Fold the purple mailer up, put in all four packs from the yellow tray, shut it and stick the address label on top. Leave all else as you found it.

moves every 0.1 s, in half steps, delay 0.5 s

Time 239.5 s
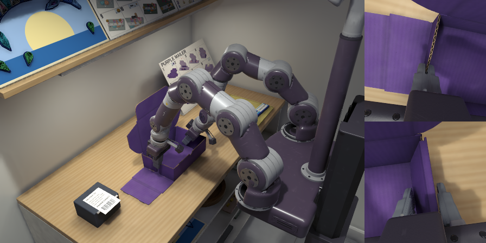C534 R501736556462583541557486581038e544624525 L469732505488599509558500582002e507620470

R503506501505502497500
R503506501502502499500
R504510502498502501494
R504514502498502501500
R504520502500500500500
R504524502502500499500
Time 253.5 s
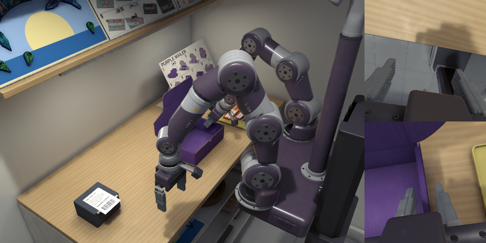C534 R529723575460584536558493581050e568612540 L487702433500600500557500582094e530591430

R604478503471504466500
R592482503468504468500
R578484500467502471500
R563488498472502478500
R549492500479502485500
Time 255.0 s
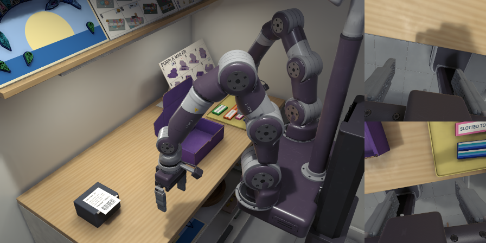C534 R568707572500600499558501581094e589596535 L487702433500600500557500582094e530591430

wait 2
L502500499
hold
B501496500
B502484500
R504500502 B505468500
B507455499
B507449499
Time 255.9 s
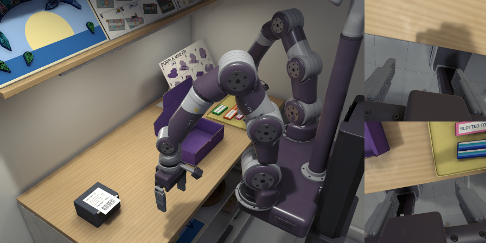C534 R568707572500600499558501581094e589596535 L487702433500600500557500582094e530591429

B507451499
B506460500
B504476500
hold
hold
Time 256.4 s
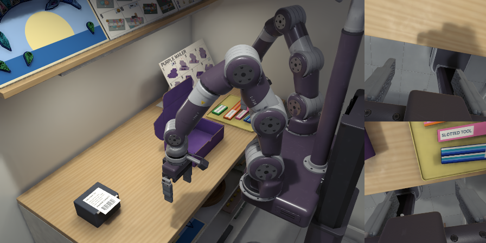C534 R578708591500600499558501581094e597596551 L496702452500600500557500582094e538590445

hold
hold
hold
hold
hold
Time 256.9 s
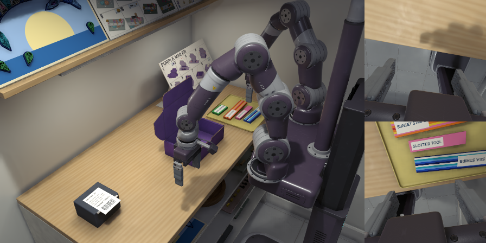C534 R581707598500600499558500581094e602596560 L499702458500600500557500582094e543591455

hold
R483508511500528500500
R466518524500554500500
R460522530500570500500
R462518526501574502500
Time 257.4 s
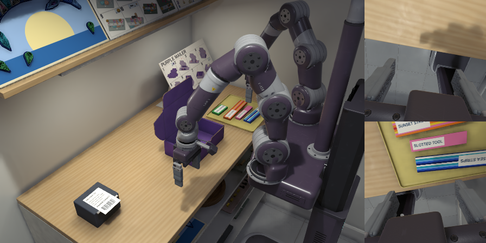C534 R582707598500600499558501581094e602596561 L499702459500600500557500582094e543591455

R467516523501576502500
R469514522501574502500
R471514521501574502500
R470514519501574502500
R468516520503574501500
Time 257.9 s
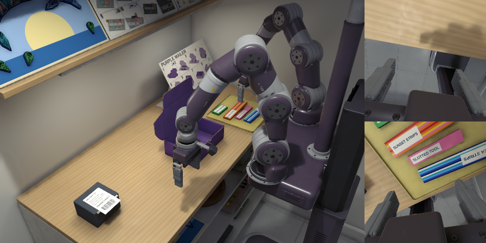C534 R574711603501600499588500547094e597601566 L499702459500600500557500582094e543591455

R466516524503574501500
R464518525501570502500
R466516524501558502500
R477510517501536502500
hold
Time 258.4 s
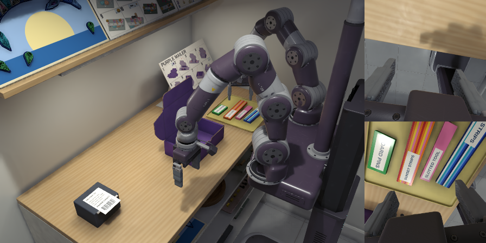C534 R566716609500600500598500481094e591606572 L499702459500600500557500582094e543591455

hold
hold
hold
hold
R509518511500500500460
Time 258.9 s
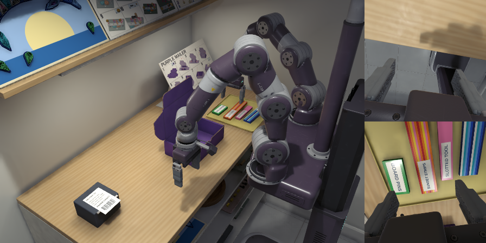C534 R559719614500600500582500442094e586612576 L499702459500600500557500582094e543591455

R519538523500500500460
R528552532500500500460
R529556534500500500489
R523556525
R515554516
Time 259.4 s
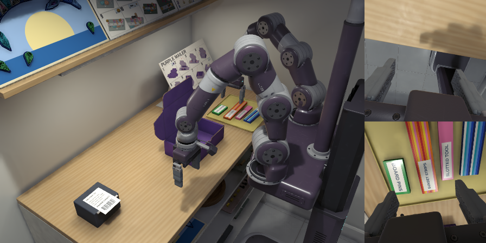C534 R559720615500600500582500442092e586612577 L499702458500600500557500582094e543591455

R509544506
R504534502
R503524501
R502516499
hold
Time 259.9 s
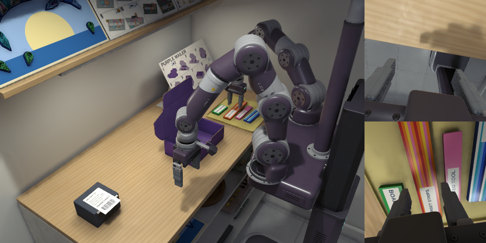C534 R565735622500600499582499442050e586623586 L499702459500600500557500582094e543591455

hold
hold
R502498499500500500460
R502498499500500500460
R502498499500500500460
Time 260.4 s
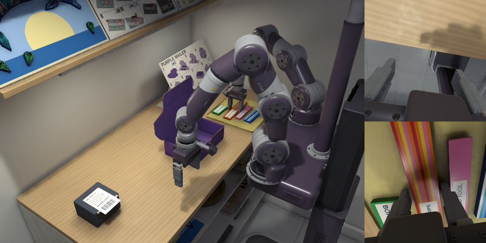C534 R565741623500600500582500442050e585627589 L499702459500600500557500582094e543591455

R502498499500500500490
R502498499500500500490
R499498498500500500490
hold
R502498499
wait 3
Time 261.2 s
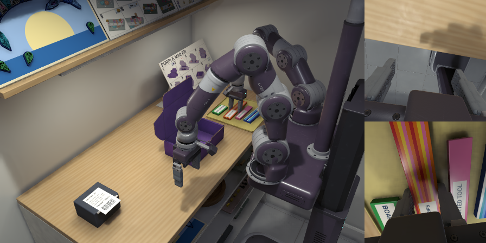C534 R565741623500600500582500442040e585627589 L499702459500600500557500582094e543591455

R501474497
R500448496
R497424488
R492412477500500500500
R477404456
R458410434
R435440413
